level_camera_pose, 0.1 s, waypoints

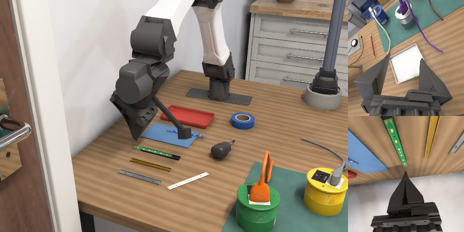R -88 467 792, -46 85 26, -43 5 -90, 0. L 626 377 670, -34 67 -66, -48 48 73, 75. Camera 1282, 0 46 89, 100 0 0
R478617448454585526457505410000 L656594417466567434452548573075

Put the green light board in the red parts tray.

R478617448454585526457505410018
